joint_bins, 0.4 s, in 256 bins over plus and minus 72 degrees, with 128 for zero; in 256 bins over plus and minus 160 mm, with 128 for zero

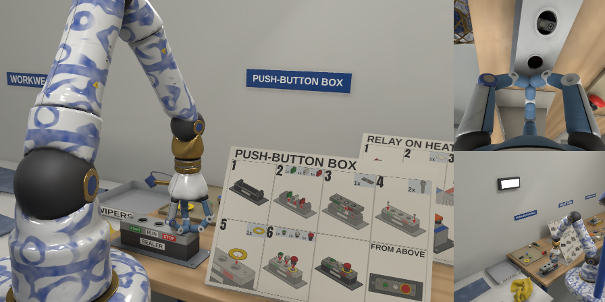R joints -12 24 -21 128 17 30 2, 416 -40 63, 1 0 -100, 92 -40 1, 4, tips 0 -8 131, 8 5 132, -9 7 132. Torso joints 581. Base. Camera -391 -416 468, 92 33 -23, 34 -94 3

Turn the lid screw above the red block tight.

125 129 124 127 132 129 142 32 128 129 126 127 128 125 129 127 125 128 128 128 128
